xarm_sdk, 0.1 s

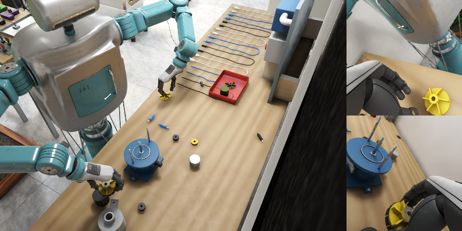R 531 -216 113, 0 0 -100, 65 76 0, 50, tips 16 14 124, 21 79 126, 4 79 126. L 299 279 64, 1 -2 -100, 16 99 -2, 27, tips 15 -26 124, 21 -68 126, 4 -68 125. Camera 1016 -354 920, -50 46 -73, 70 71 -3
right.set_servo_cartesian([531.1, -216.1, 112.9, 179.8, 0.0, 139.8])
right.set_gripper_position(443)
right.move_thumb(15.9, 14.0, 124.2)
right.move_index(21.0, 78.7, 125.5)
right.move_middle(3.9, 79.4, 125.5)
left.set_servo_cartesian([299.1, 278.9, 64.2, -179.1, 0.7, 170.7])
left.set_gripper_position(237)
left.move_thumb(15.3, -25.8, 124.2)
left.move_index(21.1, -67.6, 125.7)
left.move_middle(3.7, -67.6, 125.1)

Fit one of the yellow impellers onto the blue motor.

right.set_servo_cartesian([531.3, -216.2, 113.0, 179.8, 0.1, 139.8])
right.set_gripper_position(312)
right.move_thumb(17.1, 30.8, 121.4)
right.move_index(20.3, 68.4, 124.4)
right.move_middle(4.0, 73.2, 124.6)
left.set_servo_cartesian([285.3, 289.5, 58.1, -179.9, -0.2, 167.1])
left.move_thumb(15.5, -25.9, 124.3)
left.move_index(21.0, -67.6, 125.7)
left.move_middle(3.7, -67.6, 125.0)
